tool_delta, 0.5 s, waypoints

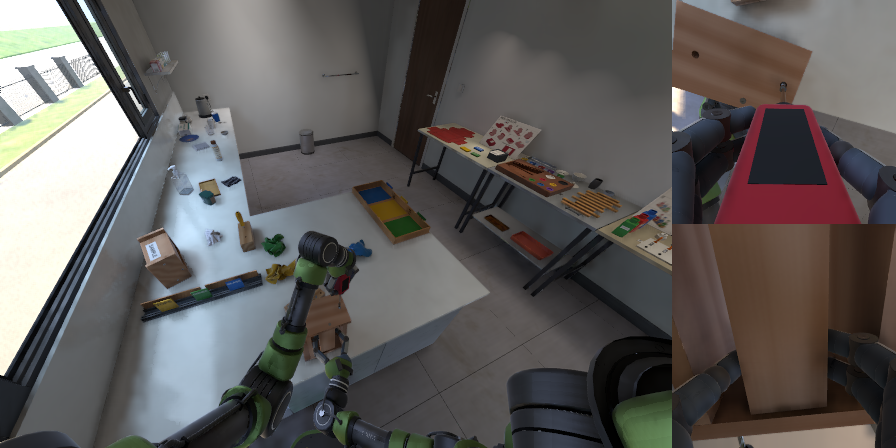R -33 848 319, -37 0 93, -93 0 -37, 53, tips 0 -36 145, 12 35 146, -12 35 146. L 15 638 391, -1 100 -1, 83 1 55, 35, tips 0 26 144, 12 -27 146, -12 -25 146. Base. Head -6 43. Camera 1850, 0 69 73, 100 0 0

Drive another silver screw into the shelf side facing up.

R500500499499500500485t500536488i500467489m500467489 L499500511500500501485t500465482i500529489m500529489
